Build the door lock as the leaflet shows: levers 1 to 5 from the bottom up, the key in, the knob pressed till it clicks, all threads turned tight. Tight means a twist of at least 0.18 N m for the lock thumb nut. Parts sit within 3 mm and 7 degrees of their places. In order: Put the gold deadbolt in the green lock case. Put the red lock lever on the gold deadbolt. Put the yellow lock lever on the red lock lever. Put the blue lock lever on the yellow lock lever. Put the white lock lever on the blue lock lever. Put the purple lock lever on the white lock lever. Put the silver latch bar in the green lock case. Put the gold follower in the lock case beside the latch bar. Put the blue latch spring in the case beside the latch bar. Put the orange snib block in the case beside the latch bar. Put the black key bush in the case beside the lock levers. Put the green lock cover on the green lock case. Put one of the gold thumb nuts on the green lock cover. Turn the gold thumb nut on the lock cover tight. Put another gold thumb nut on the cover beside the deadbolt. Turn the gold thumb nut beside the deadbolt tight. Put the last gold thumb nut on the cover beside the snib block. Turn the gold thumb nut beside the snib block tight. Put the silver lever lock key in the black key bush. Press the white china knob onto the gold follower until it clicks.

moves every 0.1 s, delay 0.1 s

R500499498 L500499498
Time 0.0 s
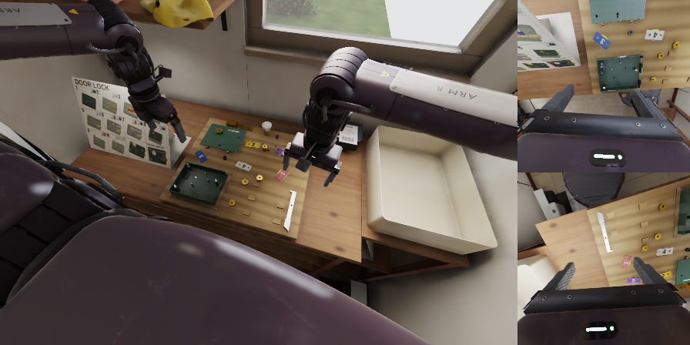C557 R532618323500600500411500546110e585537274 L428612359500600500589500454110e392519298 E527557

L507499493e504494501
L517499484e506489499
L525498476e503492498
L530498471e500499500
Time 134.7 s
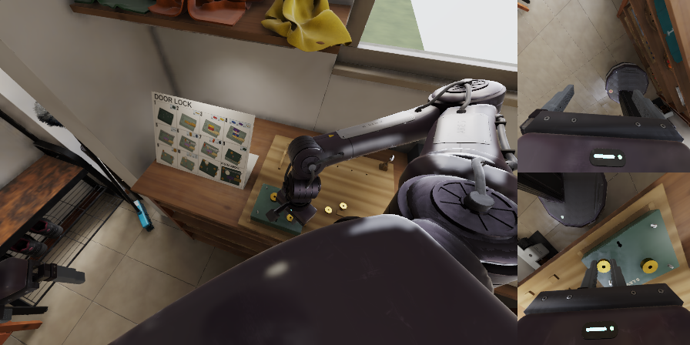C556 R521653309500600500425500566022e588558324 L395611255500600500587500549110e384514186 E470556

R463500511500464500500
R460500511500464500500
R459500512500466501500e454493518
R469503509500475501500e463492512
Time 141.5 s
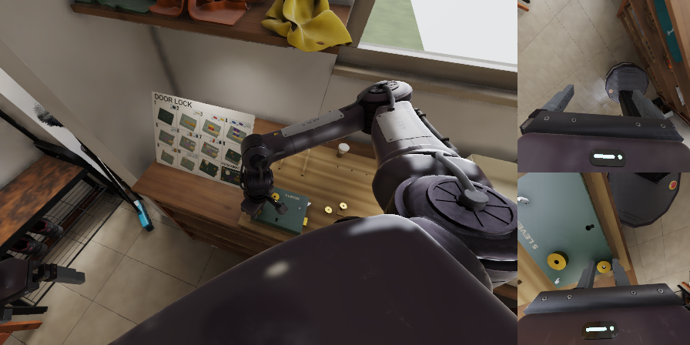C556 R498660316500600500458500409031e564564334 L395612255500600500587500549110e384514186 E470556

R501500499500442500500
R501500499500442500500e495491503
R501499500500442500500
R501499500500442500500
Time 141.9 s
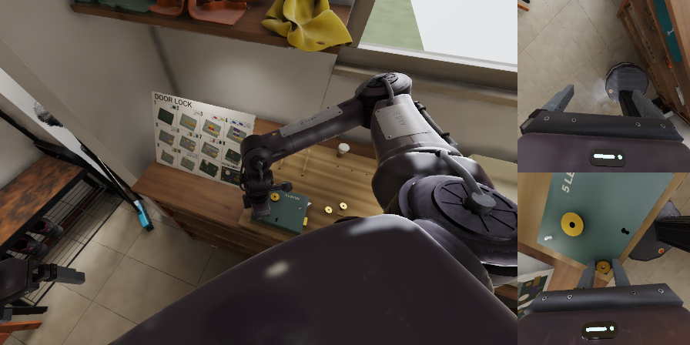C556 R498660316500600500544500410031e562561335 L395612255500600500587500549110e384514186 E470556

R501500499500442500500
R501499499500442500500
R501499499500442500500
R501500500500442500500
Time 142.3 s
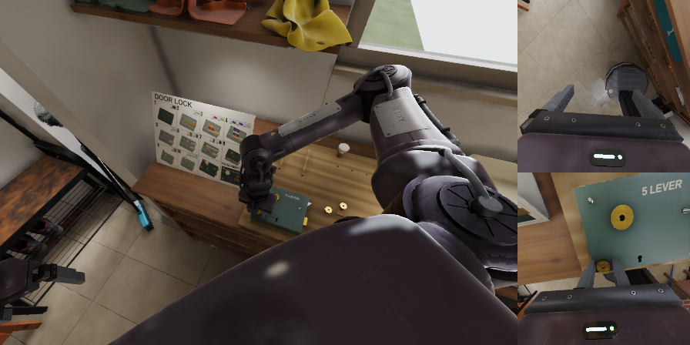C556 R498660316501600500598499478031e561558335 L395612255500600500587500549110e384514186 E470556

R501500500500443500500
R501499499500443501500e495490501
R501499499500442500500
R501500499500442500500
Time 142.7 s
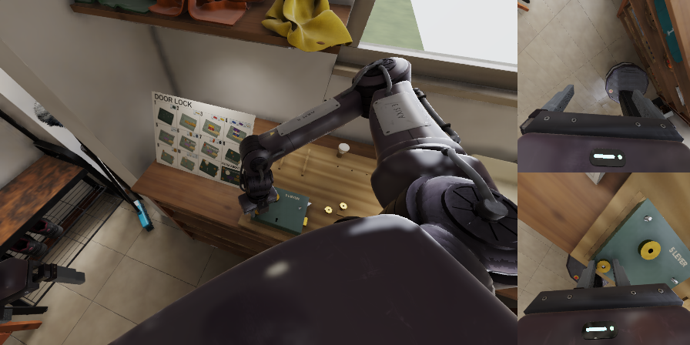C556 R498660316500600500579500561031e559554336 L395612255500600500587500549110e384514186 E470556

R501500499500442500500
R500499500500442500500e492489501
R501499500500442500500
R501500500500442500500
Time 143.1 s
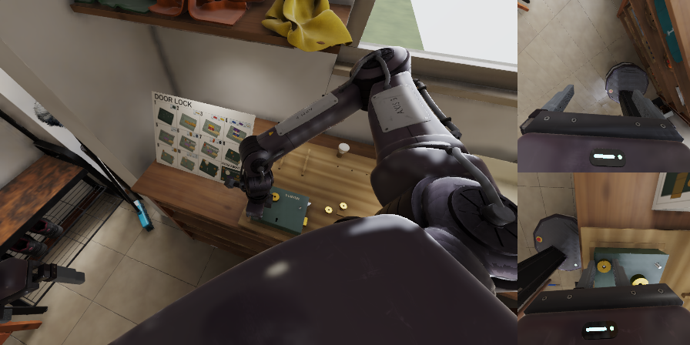C556 R498660316500600500502500600031e556550337 L395612255500600500587500549110e384514186 E470556

R501500499499443500500e498499501
R501499499499444500481e502503500
R501500499500450500500
R501500499500459500500
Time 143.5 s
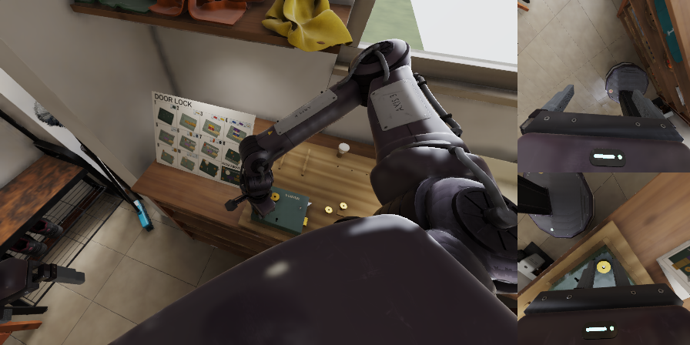C556 R498660316500600500425500567031e556549337 L395612255500600500587500549110e384514186 E470556

R501499500500476500500
hold
hold
hold
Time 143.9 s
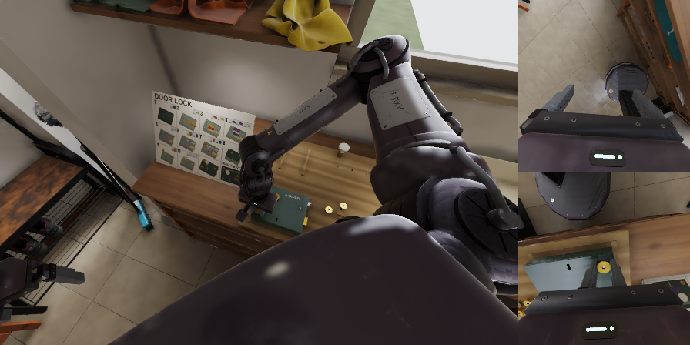C556 R498660316500600500409500542022e555548337 L395611255500600500587500549110e384514186 E470556

R501499499500500500500
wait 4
R502498499
hold
hold
hold
R502498499500517500500
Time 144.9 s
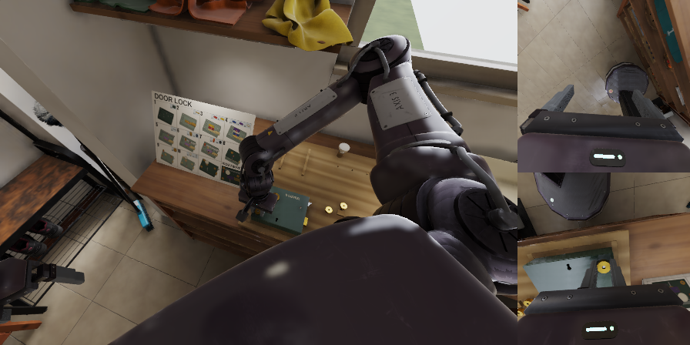C556 R498660316500600500409500542022e556548337 L395611254500600500587500549110e384514186 E470556

R502498499500536500500
R502498499500548500500
R502498499500555500500
R502498499500558500500e503508498
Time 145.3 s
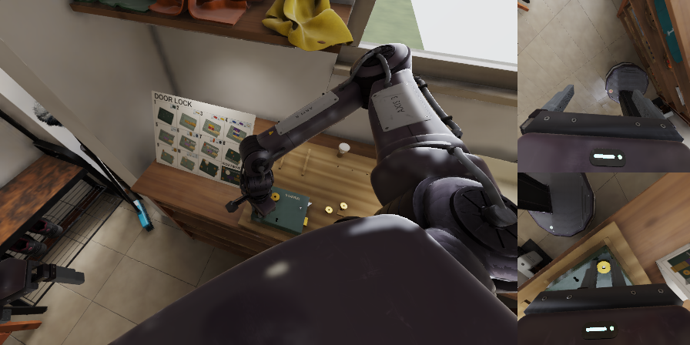C556 R498660316500600500455500589022e558552336 L395611254500600500587500549110e384514186 E470556

R502498499500558500500
R502498499500558500500
R502498499500559500500
R502498498500559500500
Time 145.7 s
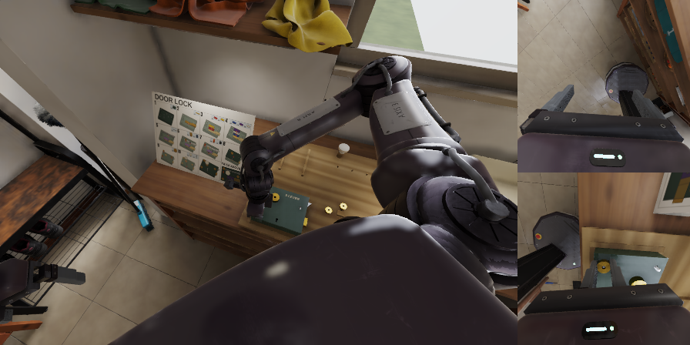C556 R498661316500600500541500591022e561557335 L395612254500600500587500549110e384514186 E470556

R502498498500558500500e503506499
R502498498500558500500
R502498498500559500500
R502498498500559500500
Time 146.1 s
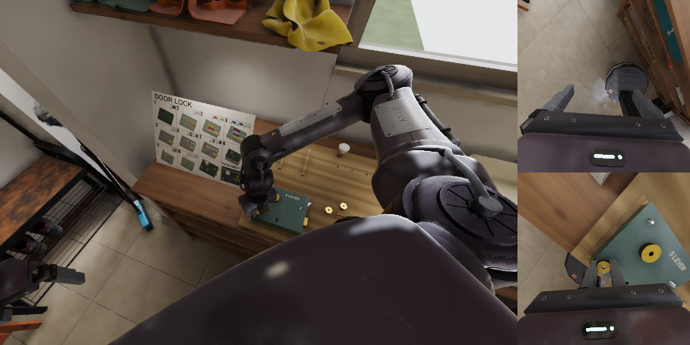C556 R498660316500600500597500526022e563560334 L395612254500600500587500549110e384514186 E470556

R501498498500558500500e502506499
R501498498500558500500
R501498498500559500500
R501498498500559500500
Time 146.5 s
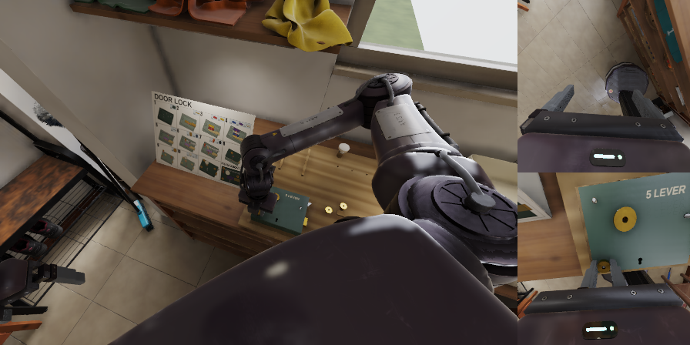C556 R498660316500600500581500442022e564564334 L395612254500600500587500549110e384514186 E470556

R501498498500558500500e501504499
R501498498500559500500
R501498498500559500500
R501498498500558500500e501504499
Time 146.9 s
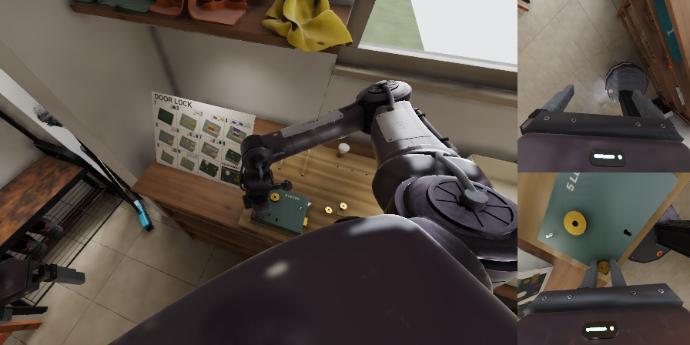C556 R498660316500600500506500400022e565567333 L395612254500600500587500549110e384514186 E470556

R501498499500558500500e498497501
R501498499500559500500
R501498499500557500500e500503499
R501498499500551500500
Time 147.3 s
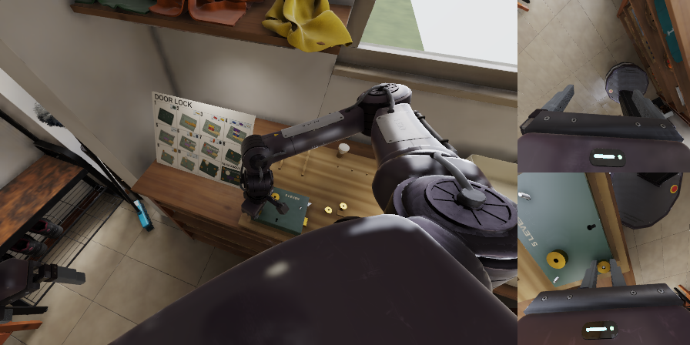C556 R498661316500600500427500432022e566567333 L395612254500600500587500549110e384514186 E470556

R501498499500541500510
R501498499500524500509
hold
hold
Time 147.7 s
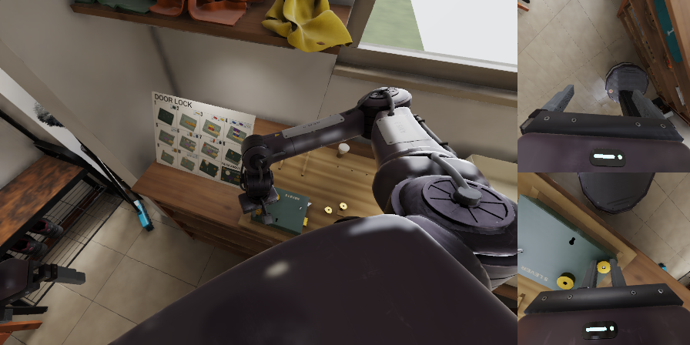C556 R498661316500600500406500465029e566569332 L395612254500600500587500549110e384514186 E470556

hold
hold
R501500500500497500500
R501500500500483500500
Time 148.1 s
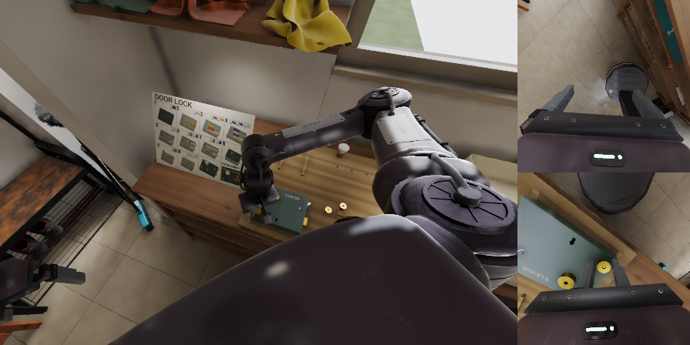C556 R498660316500600500407500463031e566569332 L395612255500600500587500549110e384514187 E470556

R501500499500467500500e495493503
R500499499500454500500
R500499499500446500500
R501500499500443500500
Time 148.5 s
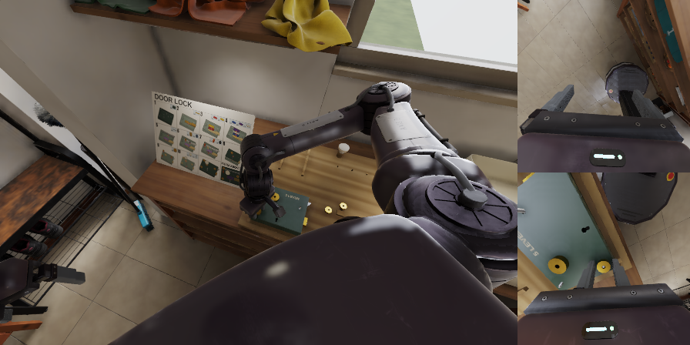C556 R498660316500600500449500414031e565566333 L395612255500600500587500549110e384514186 E470556

R502500500500442500500
R501499500500442501500e496491502
R501499499500442501500
R501499499500442500500
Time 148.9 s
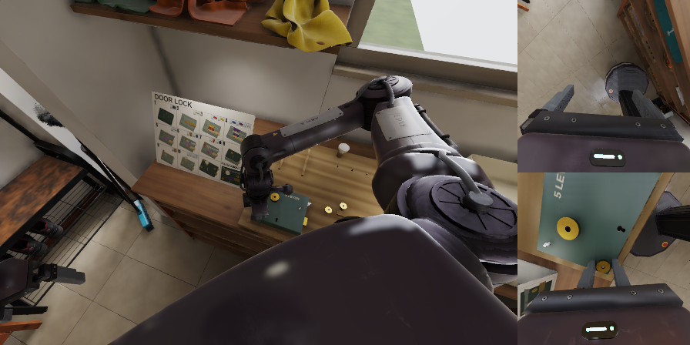C556 R498660316500600500534500406031e564563334 L395612255500600500587500549110e384514186 E470556

R501499500500442500500
R501500500500442500500e494490503
R501500499500442500500
R500499499500442500500
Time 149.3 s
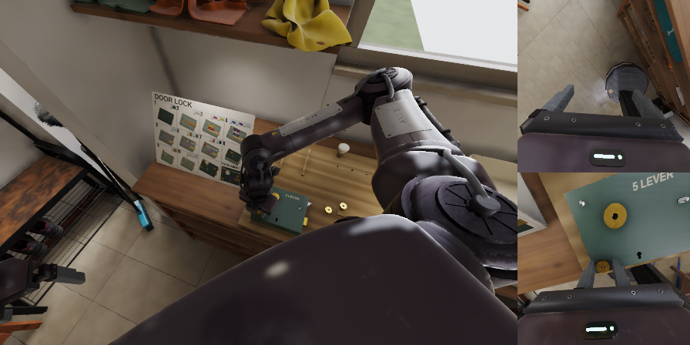C556 R498660316500600500594499467031e562559335 L395612255500600500587500549110e384514186 E470556

R501499499500442500500
R501499500500442501500e495491501
R500499500500442501500
R501500499500442500500
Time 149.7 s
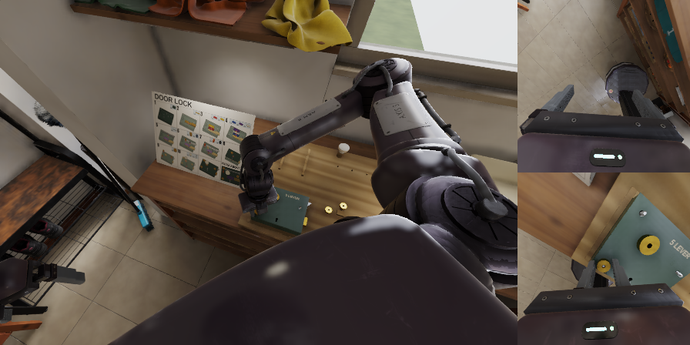C556 R498660316500600500585500553031e560556336 L395612255500600500587500549110e384514186 E470556

R501500499500442500500e493490502
R501499500500443500500
R501499499500442500500
R501500499500442500500
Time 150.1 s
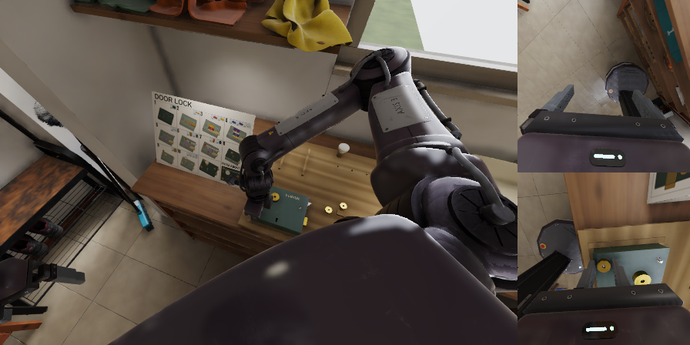C556 R498660316501600500513500599031e557551337 L395612255500600500587500549110e384514186 E470556

R501500500500442500500
R501499500500442500500e499496500
R500499499500444501481
R501500499500450500500e499499500
